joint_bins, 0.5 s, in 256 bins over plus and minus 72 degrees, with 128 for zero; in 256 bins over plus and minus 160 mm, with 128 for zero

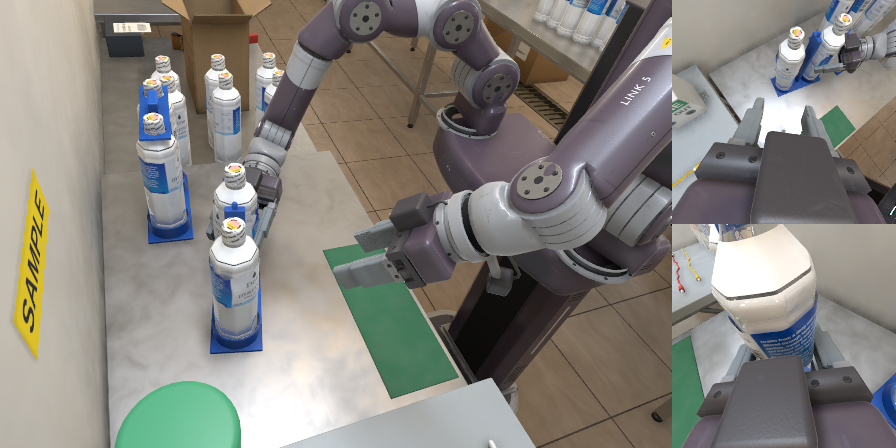R joints 7 47 28 84 -73 -62 21, 579 -63 117, 51 79 -34, 84 -54 0, 70. L joints 18 5 14 113 -116 -43 70, 481 177 300, 50 -49 -71, -70 -71 0, 55. Torso joints 680. Base. Camera 683 486 693, -34 -64 -69, -93 35 13

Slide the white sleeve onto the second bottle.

128 128 128 128 128 128 128 254 128 128 128 128 128 128 128 149 128 128 128 128
